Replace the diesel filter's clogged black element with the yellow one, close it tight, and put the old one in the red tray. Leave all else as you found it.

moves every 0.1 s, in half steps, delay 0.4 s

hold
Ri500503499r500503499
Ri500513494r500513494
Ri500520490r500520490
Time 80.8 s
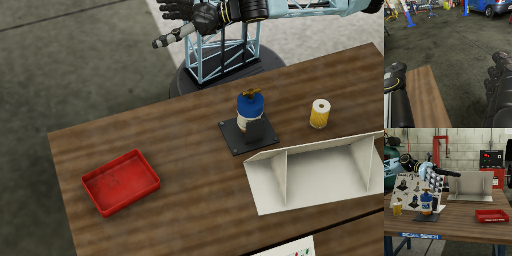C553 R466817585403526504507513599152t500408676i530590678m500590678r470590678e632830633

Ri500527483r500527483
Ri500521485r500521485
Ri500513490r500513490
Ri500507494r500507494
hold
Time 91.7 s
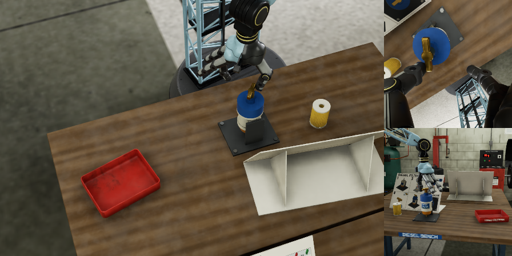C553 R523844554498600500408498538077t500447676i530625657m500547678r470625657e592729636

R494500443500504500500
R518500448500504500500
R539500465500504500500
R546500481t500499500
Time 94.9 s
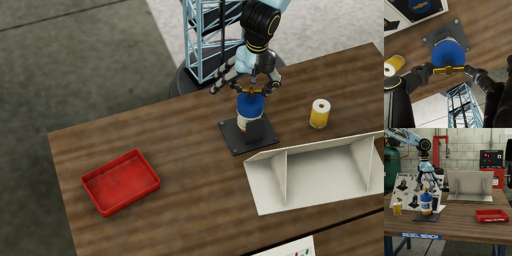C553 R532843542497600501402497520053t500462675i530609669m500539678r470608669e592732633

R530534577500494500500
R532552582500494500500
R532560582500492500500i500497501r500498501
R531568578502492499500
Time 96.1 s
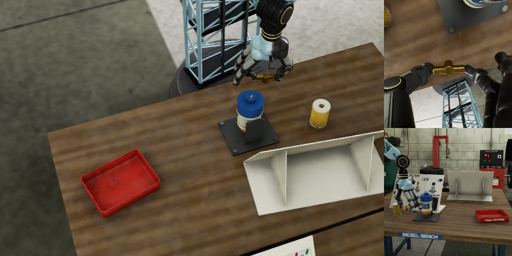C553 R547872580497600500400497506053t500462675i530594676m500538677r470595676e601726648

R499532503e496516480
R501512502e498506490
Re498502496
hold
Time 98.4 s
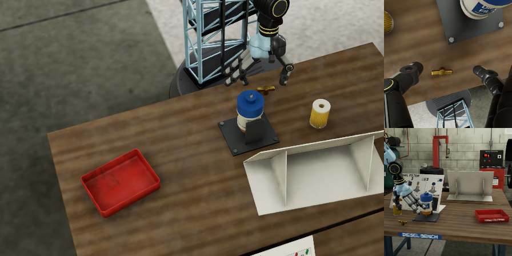C553 R543868575497596471400497501101t500438676i530621661m500561678r470622660e584711656

R484460468478498501500e528504514
R486460463477498502500e543512509
R480456456472498501500e551518501
R475450450468498501500e558526494
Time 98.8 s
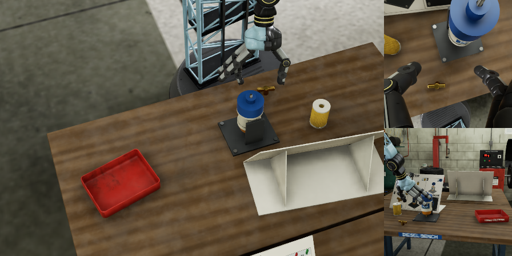C553 R540858567497589454400497500103t500436676i530625657m500562678r470624657e575704660

R476456451470500500500e557532486
R481468458474500501500
R486484473
R495496489494500501500
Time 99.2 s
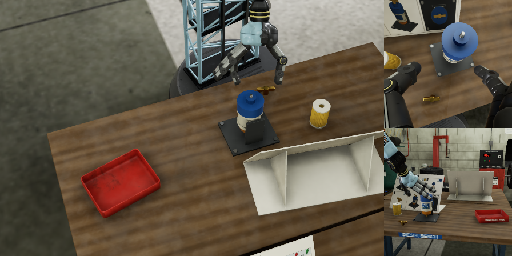C553 R535849558497579439400496499103t500436676i530625657m500562678r470625657e584707661

hold
R503500501
hold
hold
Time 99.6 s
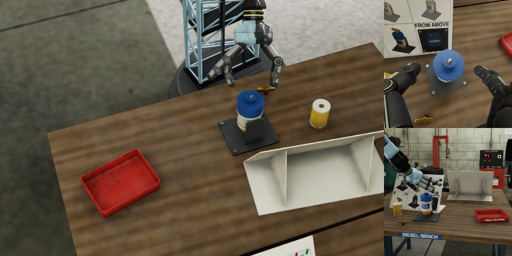C553 R532843550497570429400496500103t500436676i530625657m500562678r470625657e589712658

R499516494t500503500m500497500
R498534486t500506500m500494500
R497546479t500510500m500491500
R498546477t500510500m500489500
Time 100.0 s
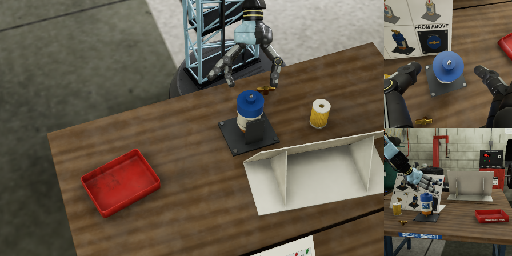C553 R532843550497570428400495500103t500436676i530625657m500562678r470625657e590712658

R498542481t500508500m500489500
R498536486t500506500m500489500
R499520492t500505500m500499500
Rt500499500m500499500
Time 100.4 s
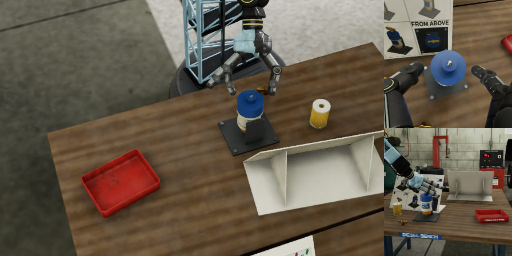C553 R532851546497570428400495500086t500444676i530625657m500553678r470625657e595721649

Rt500512499i500496503m500480497r500496503
Rt500524496i500493506m500460490r500493506
Rt500533492i500493506m500448483r500492506
Ri500492506r500492506
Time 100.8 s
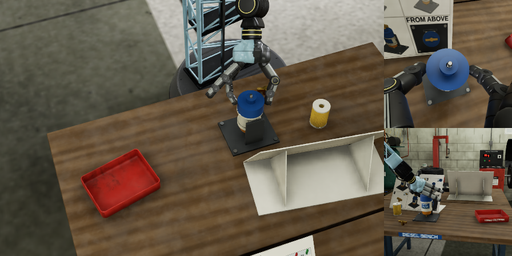C553 R531856544497570428400495500079t500448676i530625657m500550678r470625657e597726644

Rt500534492i500492506m500447482r500492506
Ri500492506r500492505
R500496500i500492505r500492505
R500484500i500492505r500492505
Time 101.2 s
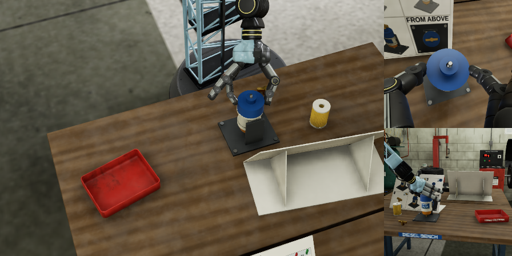C553 R531856544497570428400495500073t500451676i530617664m500547678r470616664e597726644

R500466500i500492505r500492505
R500442500i500492504r500492505
R498422501i500495503r500492504
R494416501
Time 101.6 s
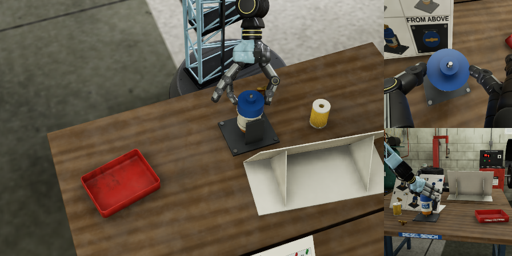C553 R531855544497570428400495500073t500451675i530606671m500548678r470606670e597725645

R485426500500504500500i500497501
R463460495500506500500i500498500r500498501
R441494491500506500500
R425528490500508500500i500497501
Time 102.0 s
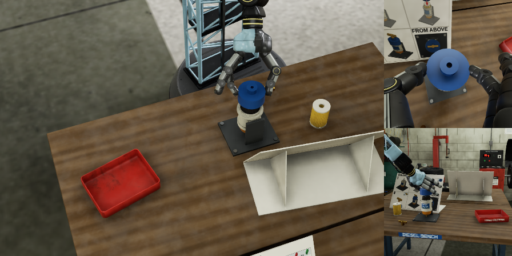C553 R531841544497570428400495500073t500451675i530600675m500547678r470597675e588712656

R419550490500510500500
R422566491500510500500
R426572491498510501500
R429574492498510501500
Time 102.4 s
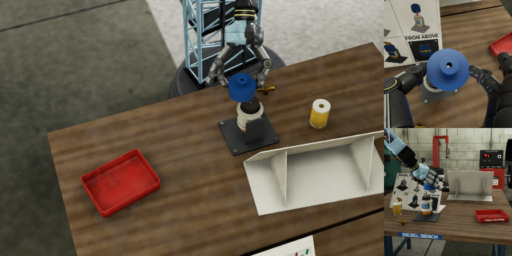C553 R520838543493570429400495505073t500451675i530597675m500547678r470595676e583711654

R433576493500510500500
R436582494500510500500
R441586496498510501500
R449588494498510501500
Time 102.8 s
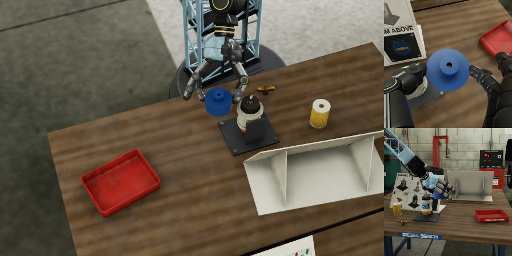C553 R503853541488570429401496512073t500451676i530594676m500547678r470595676e583726634

R456588495500512500500
R469582499500510500500
R484572498500506500500
R494550501499504503500
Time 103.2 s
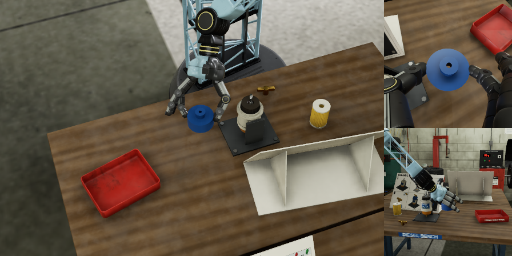C553 R491872539484569430402496519073t500451676i530594676m500547678r470595676e581744617

R498530501
R501512502
hold
hold
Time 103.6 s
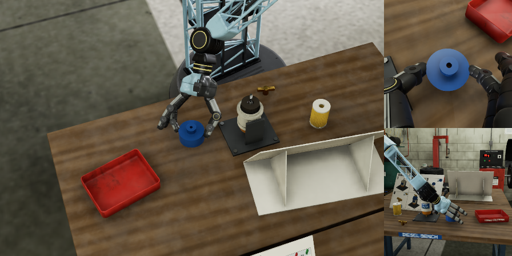C553 R485887538480570431403496524073t500451676i530594676m500547678r470595676e581759608

R500500500502500499500t500526495m500459489
Rt500509499m500485498
Rt500499500m500500501
Rm500501500
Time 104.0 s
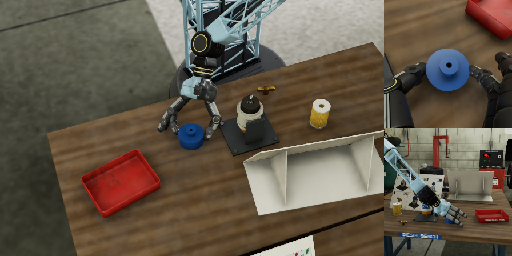C553 R485889539479569431403495524073t500451676i530594676m500547678r470595676e582761607

hold
R500498500t500499500m500500499
R500484500t500498501m500502500
R502468504t500489501i500510495m500507500r500510495
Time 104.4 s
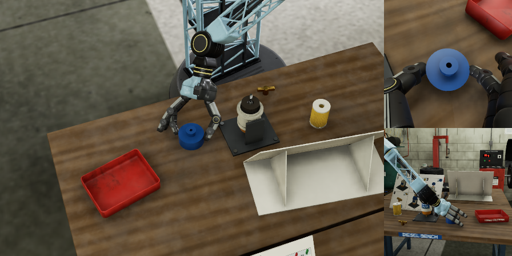C553 R485889539479570431403495524078t500448676i530594676m500550678r470595676e581761608

R507446515497498499500t500484500i500517491m500512500r500517491
R515430528497494499500i500517490r500520488
R525420537499492498500t500492499i500516489m500505500r500516489
R539416538499490498500i500513490r500512491
R551420536497490499500t500500499i500510493r500509493
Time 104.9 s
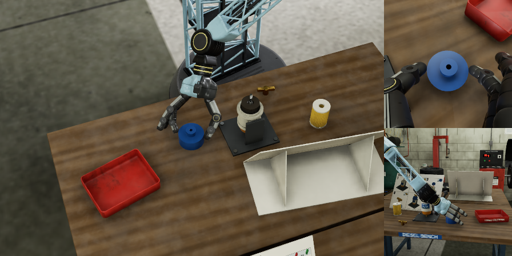C553 R486884539479569431403495524088t500442677i530600674m500554678r470600674e581755611

R562426536497490499500t500502500i500506495
R571432532499492498500t500502500i500503498r500502498
R578436527498492496500t500502500r500502498
R584444522498490496500t500503500i500504496
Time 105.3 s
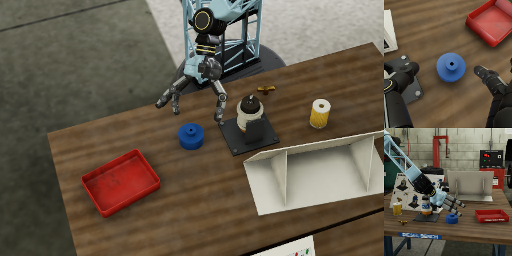C553 R492867547484568429402497519107t500431676i530619661m500561678r470621660e583737624

R586452516499490498500i500502498r500503497
R592460505497490499500i500502498
R592470496497492499500i500503497
R573488483499492498500r500504496
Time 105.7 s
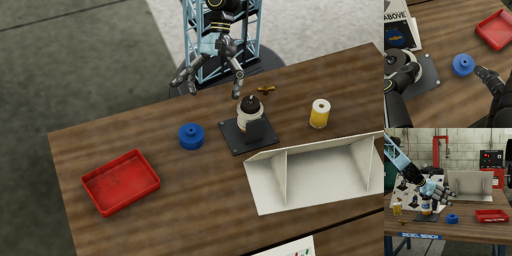C553 R508852553490567427401498513105t500434676i530623659m500562678r470622659e588722642

R550502474499494498500
R523506479
hold
hold
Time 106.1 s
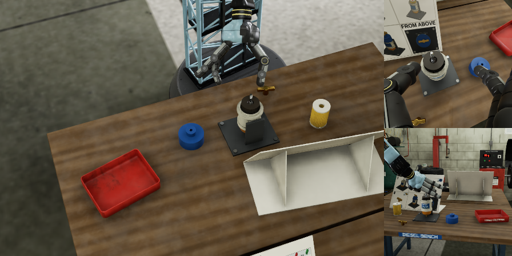C553 R527845554495566425400499506103t500435676i530622659m500561678r470622659e593715656

hold
R499516492t500502500i500502498m500498500r500503498
R498532486t500505500m500495500
R499546478t500508500m500491500
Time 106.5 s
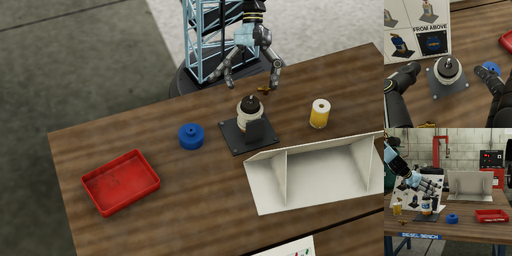C553 R532845551497566425400500504103t500436676i530622659m500561678r470622659e595716655

R498548477t500511500i500503497m500489500
R497542479t500509500m500489500
R499536483t500507500m500489500
R500520491t500505500m500489500
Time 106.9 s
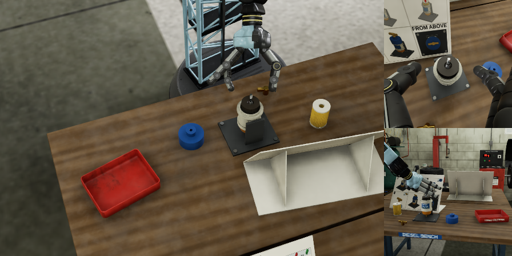C553 R531850549497566425400500504097t500438676i530621660m500558678r470624658e598722649

Rt500507500m500488500
Rt500509500m500488500
Rt500511500m500489500
Rt500512500m500501500
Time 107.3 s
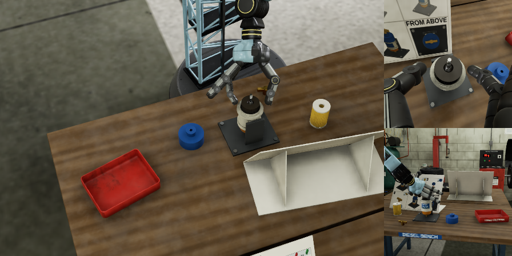C553 R531859544497566425400500504074t500448676i530621660m500545678r470624657e601730642

R500500500t500512500
Rt500504499i500503497m500489497r500499501
Rt500513496i500500499m500467490r500494505
Rt500524491i500497503m500451479r500493506
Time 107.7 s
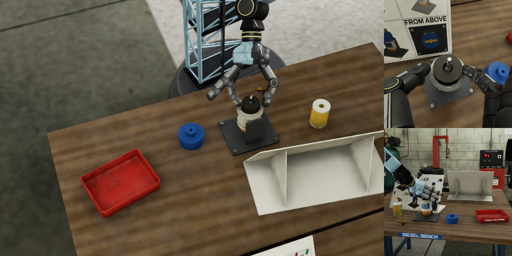C553 R531859545496566425400500504054t500458676i530621660m500535679r470625657e601730642

Rt500529490i500494504m500449477r500492506
Rt500531489i500494504m500449476r500492506
Rt500530490i500493505r500492506
Ri500492505r500492505
